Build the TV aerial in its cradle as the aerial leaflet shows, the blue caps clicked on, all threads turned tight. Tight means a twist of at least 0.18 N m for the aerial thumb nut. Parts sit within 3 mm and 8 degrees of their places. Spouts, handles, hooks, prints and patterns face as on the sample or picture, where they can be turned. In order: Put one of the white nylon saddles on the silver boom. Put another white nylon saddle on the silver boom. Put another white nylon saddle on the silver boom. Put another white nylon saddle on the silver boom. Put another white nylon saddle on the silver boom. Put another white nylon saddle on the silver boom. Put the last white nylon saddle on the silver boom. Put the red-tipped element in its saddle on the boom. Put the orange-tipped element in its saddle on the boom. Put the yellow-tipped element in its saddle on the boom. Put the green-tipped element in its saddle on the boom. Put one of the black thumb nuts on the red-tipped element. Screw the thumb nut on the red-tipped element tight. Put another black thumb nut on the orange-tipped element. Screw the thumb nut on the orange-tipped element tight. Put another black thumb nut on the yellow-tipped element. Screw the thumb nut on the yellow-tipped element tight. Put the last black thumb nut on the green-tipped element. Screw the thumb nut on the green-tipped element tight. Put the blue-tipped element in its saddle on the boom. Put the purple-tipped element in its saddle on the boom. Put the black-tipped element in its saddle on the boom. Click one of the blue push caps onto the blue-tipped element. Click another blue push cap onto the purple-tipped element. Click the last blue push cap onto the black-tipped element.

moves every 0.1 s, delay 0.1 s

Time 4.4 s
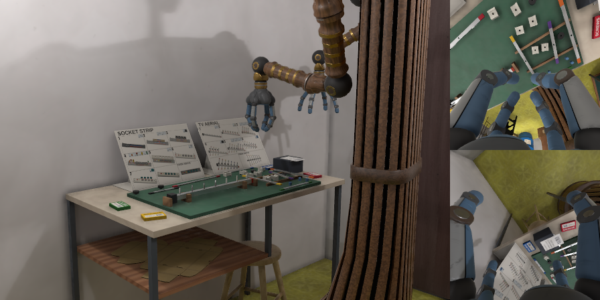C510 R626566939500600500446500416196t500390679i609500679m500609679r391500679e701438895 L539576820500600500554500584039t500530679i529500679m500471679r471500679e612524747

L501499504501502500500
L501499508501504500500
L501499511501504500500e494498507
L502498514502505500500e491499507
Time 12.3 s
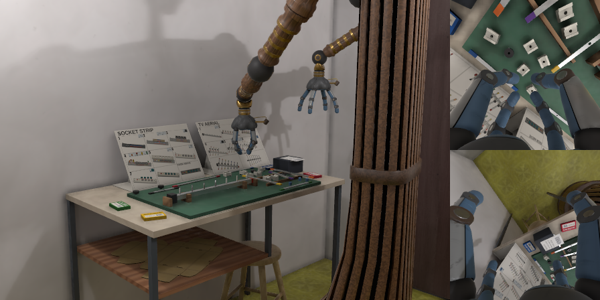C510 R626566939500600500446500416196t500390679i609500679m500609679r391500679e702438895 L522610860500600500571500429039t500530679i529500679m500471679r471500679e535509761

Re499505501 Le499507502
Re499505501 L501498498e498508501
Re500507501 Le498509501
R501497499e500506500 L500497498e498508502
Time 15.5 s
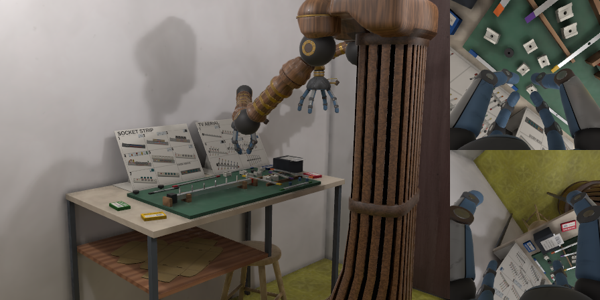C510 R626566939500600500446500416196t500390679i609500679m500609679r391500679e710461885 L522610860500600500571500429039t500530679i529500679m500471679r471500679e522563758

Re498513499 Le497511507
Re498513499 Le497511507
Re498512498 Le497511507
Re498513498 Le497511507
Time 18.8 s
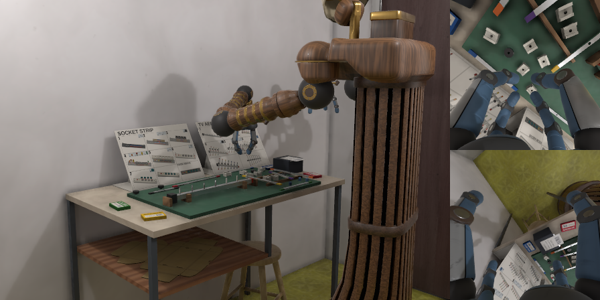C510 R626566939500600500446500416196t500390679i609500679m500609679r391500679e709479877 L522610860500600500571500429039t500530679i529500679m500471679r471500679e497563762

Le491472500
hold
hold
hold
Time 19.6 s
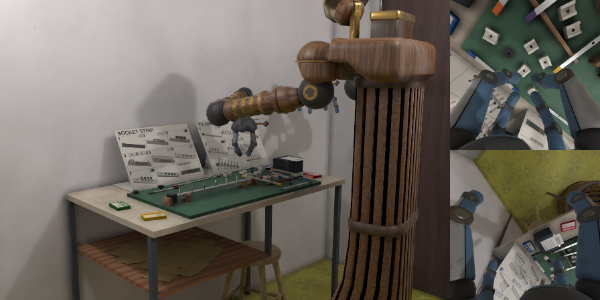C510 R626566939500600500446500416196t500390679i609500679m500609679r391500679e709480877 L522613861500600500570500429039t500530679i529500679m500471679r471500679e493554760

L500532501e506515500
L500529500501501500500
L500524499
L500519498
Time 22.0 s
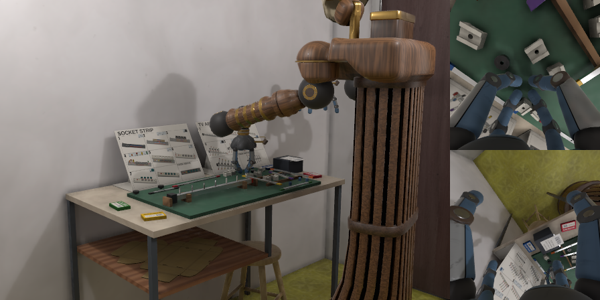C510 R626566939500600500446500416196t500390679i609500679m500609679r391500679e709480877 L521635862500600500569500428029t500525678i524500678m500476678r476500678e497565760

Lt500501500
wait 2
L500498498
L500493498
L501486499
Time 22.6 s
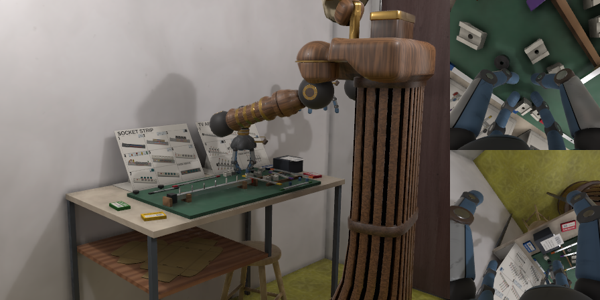C510 R626566939500600500446500416196t500390679i609500679m500609679r391500679e709480877 L521635862500600500569500428039t500529679i530500679m500471678r470500679e496565759

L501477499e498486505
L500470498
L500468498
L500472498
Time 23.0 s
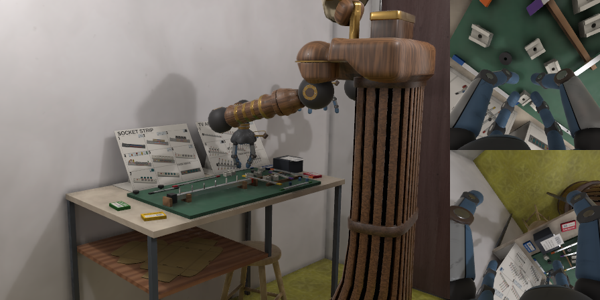C510 R626566939500600500446500416196t500390679i609500679m500609679r391500679e709480877 L521628862500600501569500428039t500529679i530500679m500471678r470500679e495560760

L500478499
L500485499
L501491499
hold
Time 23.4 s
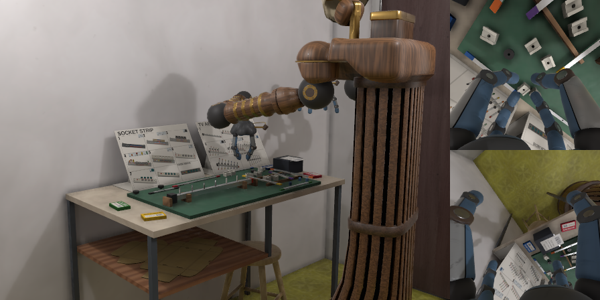C510 R626566939500600500446500416196t500390679i609500679m500609679r391500679e709480877 L521617862500600501569500428039t500529679i530500679m500471678r470500679e494556761

hold
hold
L506499503500498501500
L513498509500496501500e511495516
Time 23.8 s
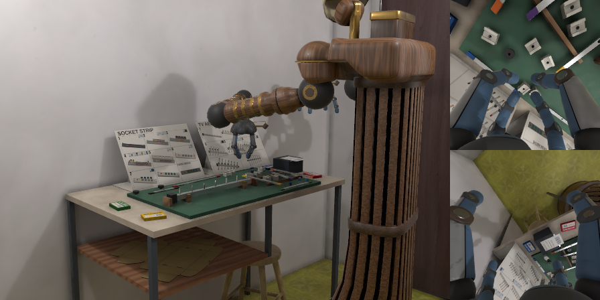C510 R626566939500600500446500416196t500390679i609500679m500609679r391500679e709480877 L521616862500600500569500428039t500529679i530500679m500471678r470500679e494556761

L521497516500494500500e517493524
L527497521500492500500e522495527
L532499524500490500500e527496530
L532500525500490500500
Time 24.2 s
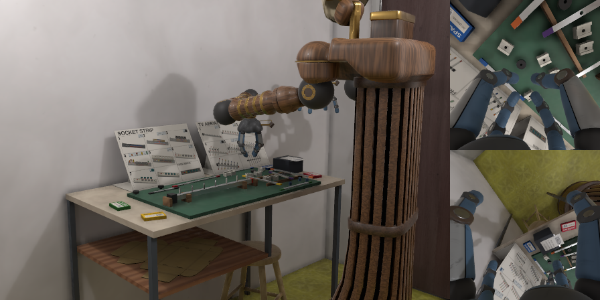C510 R626566939500600500446500416196t500390679i609500679m500609679r391500679e709480877 L531615871500600500577500436039t500529679i530500679m500471678r470500679e500553769

L529500523501491500500
L524500518501493500500
L517500513501495500500
L512500508501496500500
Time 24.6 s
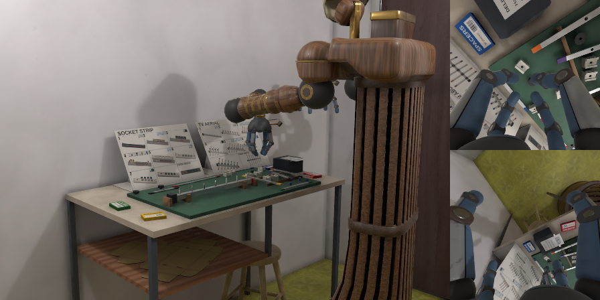C510 R626566940500600500446500416196t500390679i609500679m500609679r391500679e709479877 L543616881500600499584499446039t500529679i530500679m500471678r470500679e511553780

L506500503
hold
hold
hold
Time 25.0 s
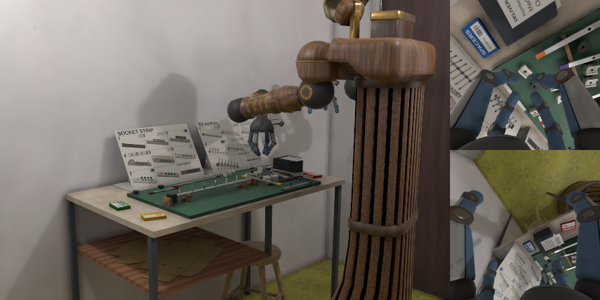C510 R626566939500600500446500416196t500390679i609500679m500609679r391500679e709479877 L545616883500600500586500448039t500529679i530500679m500471678r470500679e515553783

L501508498
L501518498
L501527498500501500500e505510500
L500529498
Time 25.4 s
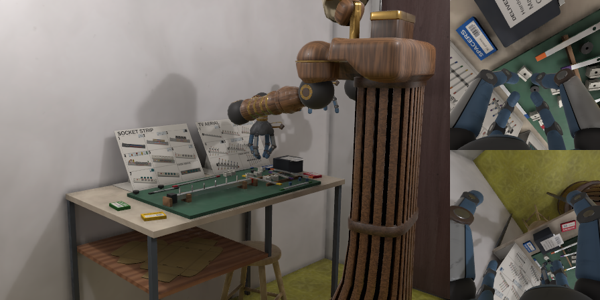C510 R626566939500600500446500416196t500390679i609500679m500609679r391500679e709479877 L545622883500600500585500448039t500529679i530500679m500471678r470500679e515555782

L500526498
L501522498
L501516499
L500510499t500497501i497500500m500502501r503500500
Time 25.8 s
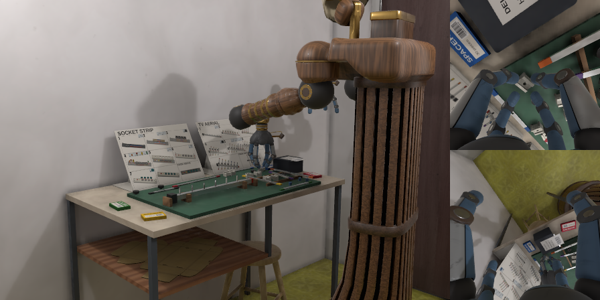C510 R626566939500600500446500416196t500390679i609500679m500609679r391500679e709479877 L545633883500600499585499448039t500529679i530500679m500471678r470500679e517560782

L500505498t500492501i491500500m500507501r509500500
Lt500491500i491500500m500509500r509500500
Lt500495497i492500497m500507497r507500497
L500499499t500493495i487500493m500511494r513500493
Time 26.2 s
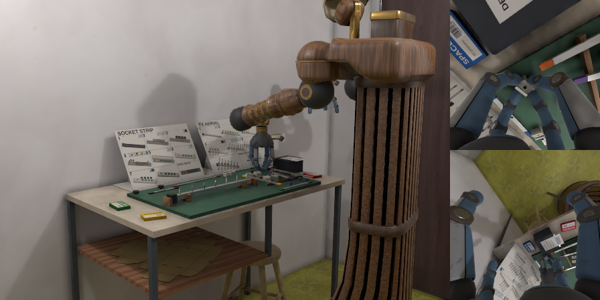C510 R626566939500600500446500416196t500390679i609500679m500609679r391500679e709479877 L545636882500600500585500448027t500523680i524500680m500476680r476500680e517562781

Lt500489493i481500489m500516490r519500489
Lm500515492
L501497498
L501488498501501500500t500490495
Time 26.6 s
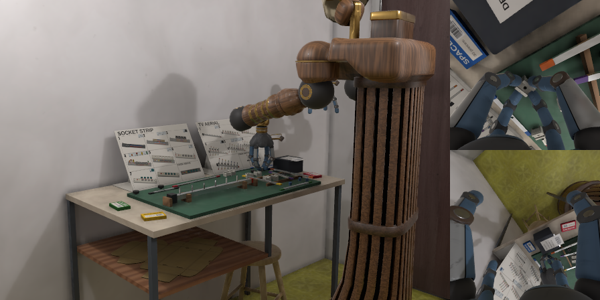C510 R626566939500600500446500416196t500390679i609500679m500609679r391500679e709479877 L545636883500600500585500448023t500521678i523500679m500479678r477500679e517562782

L500477497501502500500
L495465491500507500500m500514493e490482499
L491458484500512500500e482477494
L483461473500515500500
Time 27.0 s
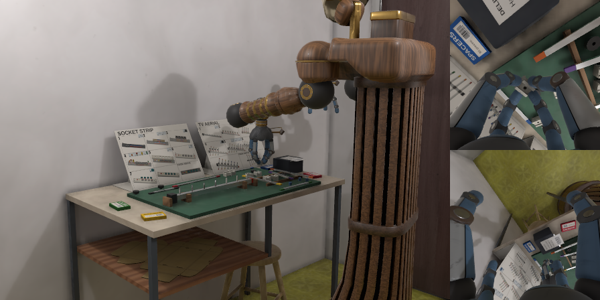C510 R626566940500600500446500416196t500390679i609500679m500609679r391500679e709479877 L544627881500600501582500443023t500521678i523500679m500479678r477500679e514558780

L477470462499516500500
L473480456499516500500
L471488454499516500500e468499465
L470494452499516500500e469500462
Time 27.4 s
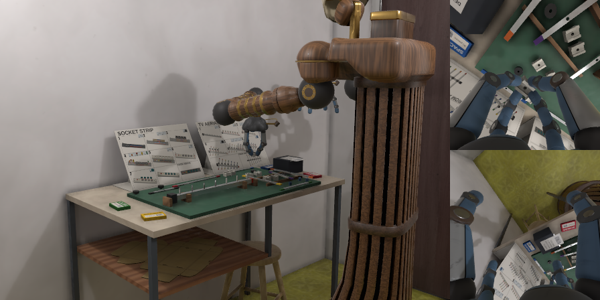C510 R626566939500600500446500416196t500390679i609500679m500609679r391500679e709479877 L535613867499600501567501426023t500521678i523500679m500479678r477500679e499554768

L470497452498515499500e471502459
L471500451498515499500e474503458
L470500451499516500500
L470500452499516500500
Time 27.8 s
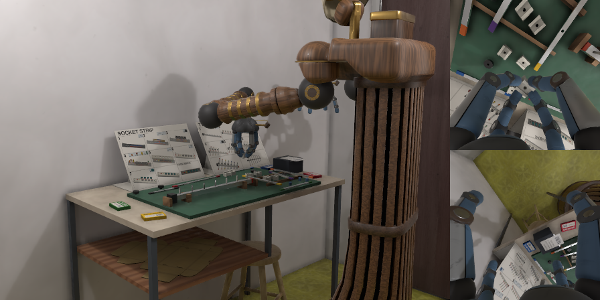C510 R626566939500600500446500416196t500390679i609500679m500609679r391500679e709480877 L521612844500600501545501410023t500521678i523500679m500479678r477500679e486555748

L470500452498516500500e481501455
L470500452498516500500e483498455
L470500452499516500500e485499452
L471500452499516500500e488500452
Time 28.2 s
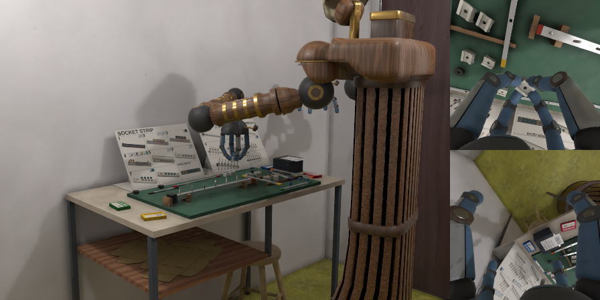C510 R626566939500600500446500416196t500390679i609500679m500609679r391500679e709480877 L508612823499600501521501402023t500521678i523500679m500479678r477500679e477555727

L470500451499516500500e490498451
L470500452499515500500e492496450
L470499452499515499500e495496450
L471499452499516499500e498496451
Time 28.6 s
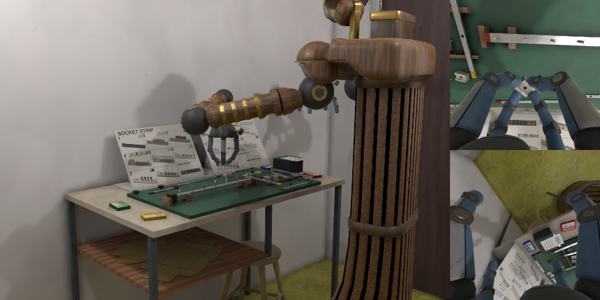C510 R626566939500600500446500416196t500390679i609500679m500609679r391500679e709480877 L495612802499600501497501400023t500521678i523500679m500479678r477500679e473555703

L471500453499516500500t500491496i482501490r519501490
L470500453499515501500
L470499453499515500500
L471499452499515500500e507493454
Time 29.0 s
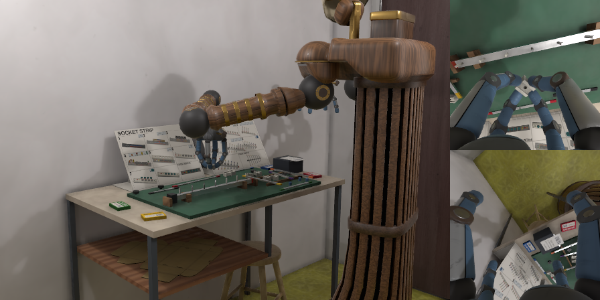C510 R626566939500600500446500416196t500390679i609500679m500609679r391500679e709480877 L482612781500600501473501404023t500522678i523501678m500479678r477501679e473554680

L471499452500516500500e509491455
L471500453500516500500e511492457
L471502453499515500500m500512494e512493460
L470503453499515501500
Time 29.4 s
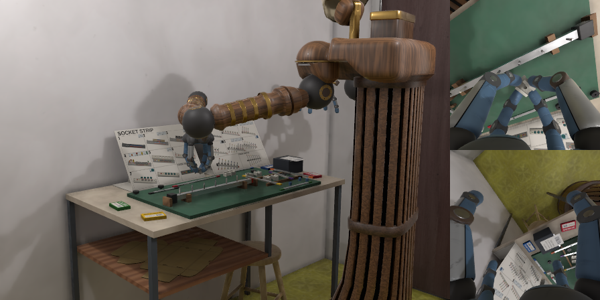C510 R626566939500600500446500416196t500390679i609500679m500609679r391500679e709480877 L471612763500600501453501412023t500522678i523501678m500479678r477501679e478551659

L471504454500515501500
L474506458500514500500
L477509463499513500500e512497476
L483509472499510501500e509497483
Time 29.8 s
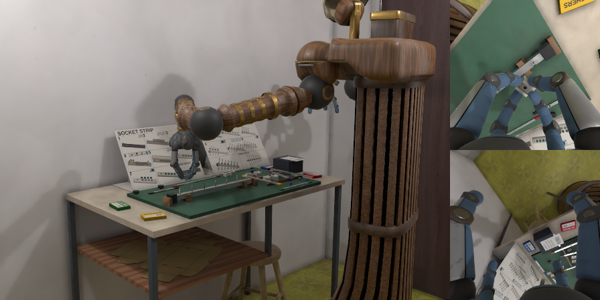C510 R626566939500600500446500416196t500390679i609500679m500609679r391500679e709480877 L457615741500600501433501426023t500522678i523501678m500479678r477501679e485550642

L489507482500506501500e506500490
L495503491
hold
hold
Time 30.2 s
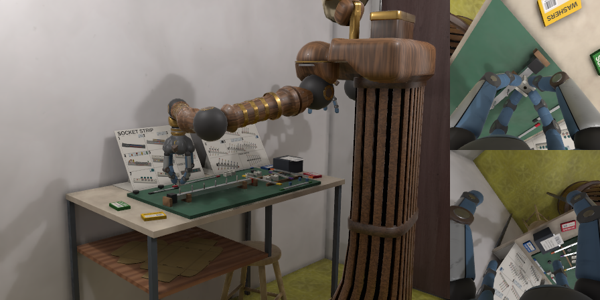C510 R626566939500600500446500416196t500390679i609500679m500609679r391500679e709480877 L453617734500600500427500432023t500522678i523501678m500479678r477501679e489550636

hold
L501500499
hold
L501500499
L501500500
hold
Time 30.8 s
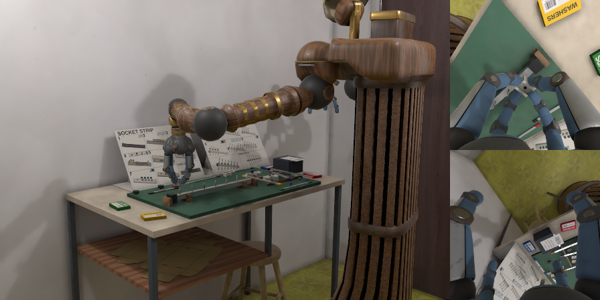C510 R626566939500600500446500416196t500390679i609500679m500609679r391500679e709480877 L453617735500600500427500431023t500522678i523501678m500479678r477501679e489550636

hold
hold
L501501498500501500500
L501504498
L501505499
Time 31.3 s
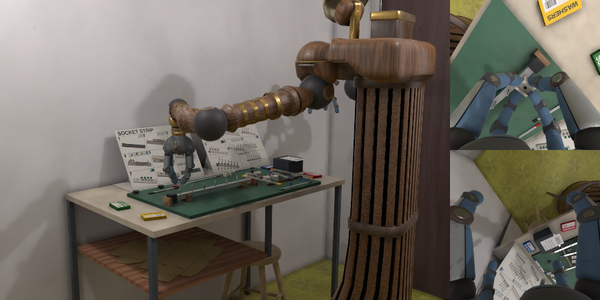C510 R626566939500600500446500416196t500390679i609500679m500609679r391500679e709480877 L453618735500600500427500432023t500522678i523501678m500479678r477501679e489550636

L500505499500501500500
L500505499
L501505499i481501490
L501505499
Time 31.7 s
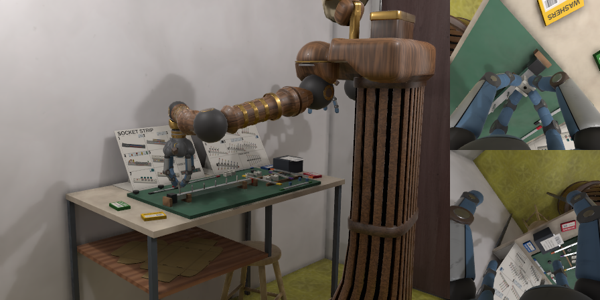C510 R626566939500600500446500416196t500390679i609500679m500609679r391500679e709480877 L453620735500600500426500433023t500522678i523501678m500479678r477501679e489551636

L501505499
L500505499
L500505499
L501505499
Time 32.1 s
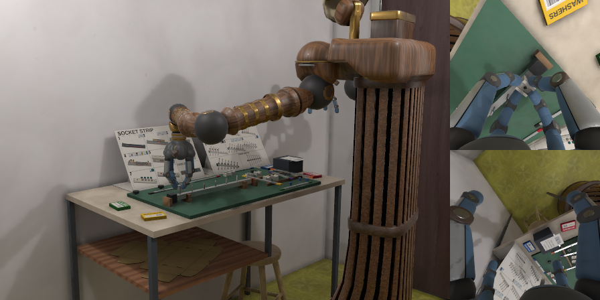C510 R626566939500600500446500416196t500390679i609500679m500609679r391500679e709480877 L453623735500600500426500433023t500522678i523501678m500479678r477501679e489553637

L501505499
L500505499
L500505499
L501505499
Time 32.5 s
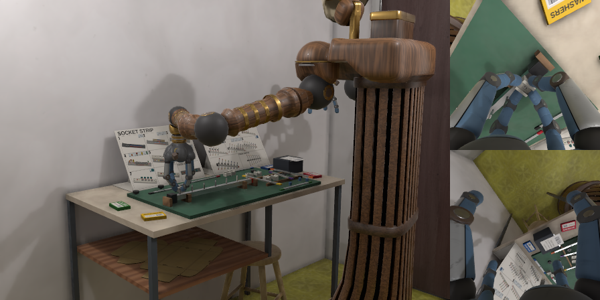C510 R626566939500600500446500416196t500390679i609500679m500609679r391500679e709480877 L453625735500600500426500433023t500522678i523501678m500479678r477501679e490554637

L501505499
L500505499i482502490m500511495r519501490
Lt500496498i491501496m500505498r509501496
Lt500501500i500501500m500501500r500501500
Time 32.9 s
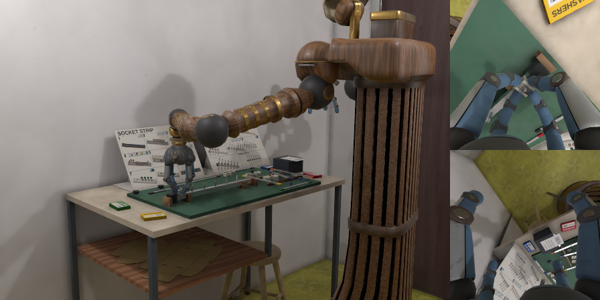C510 R626566939500600500446500416196t500390679i609500679m500609679r391500679e709480877 L453627735500600500426500433023t500521678i523501678m500479678r477500679e490555637

Lt500502500i501500500m500500499r499500500
Lt500502500i501500499m500499499r499500499
Lt500503500i502500499m500498499r498500499
L500500498t500505501i503500500m500497500r497500500
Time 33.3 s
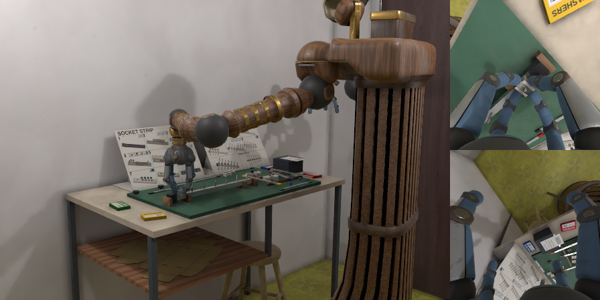C510 R626566939500600500446500416196t500390679i609500679m500609679r391500679e709480877 L453627735500600500426500433025t500522677i525500679m500477678r475500679e490555637

Lt500511501i507500500m500492500r493500500
Lt500512502
Lt500513503m500495501r496500500
Lt500513504
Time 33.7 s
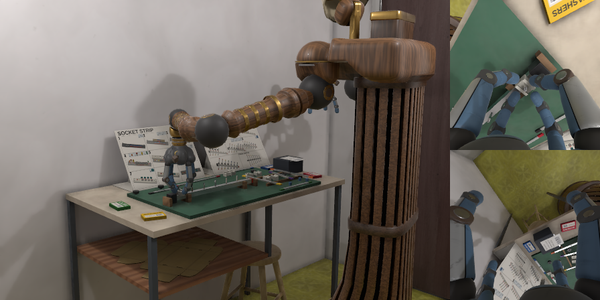C510 R626566939500600500446500416196t500390679i609500679m500609679r391500679e709480877 L453627735500600500426500433033t500525676i529500678m500472678r471500678e490555637

L499498498t500513505m500499501
L499491497t500510504i499500500m500501500r501500500
L501482499500499500500t500495499i491500496m500509496r509500496e496489502
L506471507500495500500t500480491i477500489m500523488r523500489e493485505
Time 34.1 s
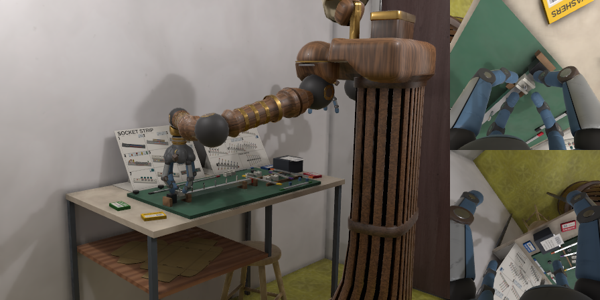C510 R626566939500600500446500416196t500390679i609500679m500609679r391500679e709480877 L453626735500600500426500433049t500537680i532500678m500469679r468500678e490555637

L513466517500491500500t500471485i466500479m500535478r534500479e489486513
L521473529500489500500t500502502i507500504m500492504r493500504e485490522
L526483538500487500500t500505504i506499505m500494505r494499505
L529491542500486499500t500513508i518498510m500481510r482498510
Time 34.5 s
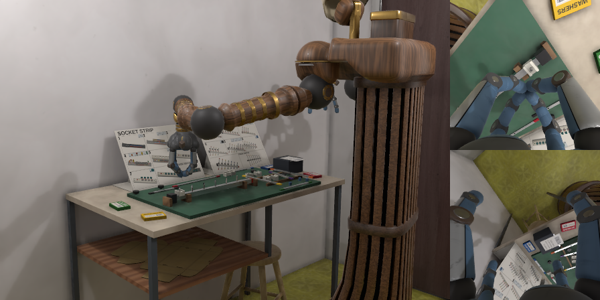C510 R626566939500600500446500416196t500390679i609500679m500609679r391500679e709480877 L458613742499600500435499424008t500516671i511502669m500489669r489502669e485549641

L529496542500486499500
L530498542501486500500m500491504e485504542
L530499542501485500500e487504542
L530499542501485500500e489507545
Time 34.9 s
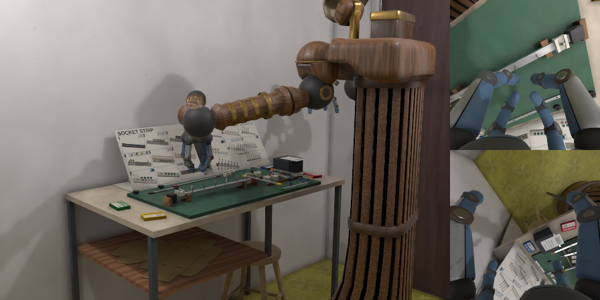C510 R626566940500600500446500416196t500390679i609500679m500609679r391500679e709480877 L471611762500600500453499412038t500529679i528500678m500472678r472500678e478550658

L530500542501486500500e490505546
L530500542500486499500
L529499542500486499500
L530500542501486500500
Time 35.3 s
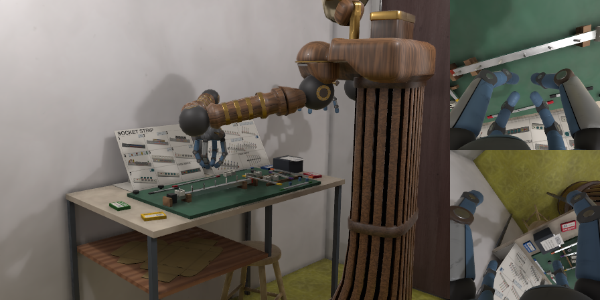C510 R626566939500600500446500416196t500390679i609500679m500609679r391500679e709480877 L484611781500600499474499404039t500529679i529500679m500471679r471500679e473552679

L530500542501486500500e499503549
L530499542501486500500
L530499542501486500500
L530500541501486500500
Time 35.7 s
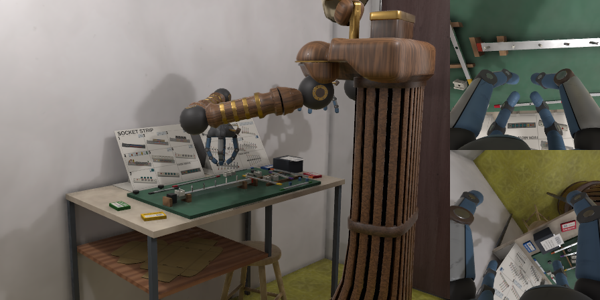C510 R626566939500600500446500416196t500390679i609500679m500609679r391500679e709480877 L495611798500600499493499400039t500529679i529500679m500471679r471500679e472554701

L529500541501486500500e509502549
L529500541501486500500e511500549
L529501542501486500500e514501549
L530503542501486500500e517503548
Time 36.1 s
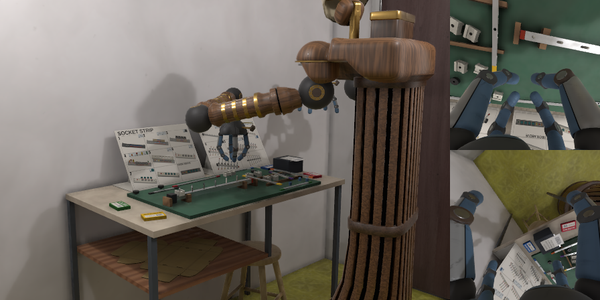C510 R626566940500600500446500416196t500390679i609500679m500609679r391500679e709480877 L508611818500600499515499401039t500529679i529500679m500471679r471500679e476555723

L529505541501486500500e519503546
L526507536501488500500e519504540
L522508531502489501500e518505533
L516507522502492501500e514504524
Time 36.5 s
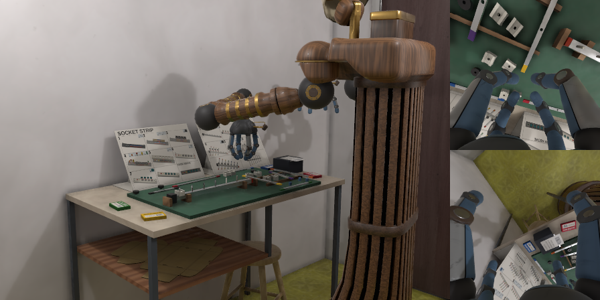C510 R626566940500600500446500416196t500390679i609500679m500609679r391500679e709480877 L521613839500600498538498407039t500529679i529500679m500471679r471500679e483556743

L511506513501495500500e510503516
L505503506e505502507
hold
L500499498501500500500
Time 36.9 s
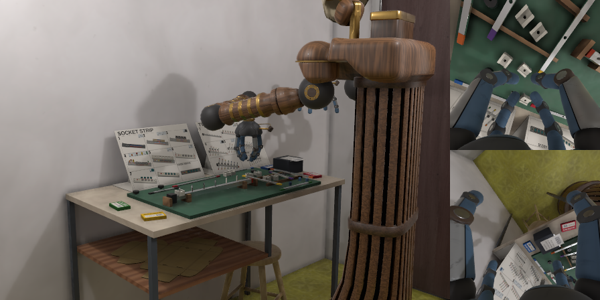C510 R626566939500600500446500416196t500390679i609500679m500609679r391500679e709479877 L527616847500600499546499411039t500529679i529500679m500471679r471500679e488557751

hold
L500501499
L500509499
L501518498
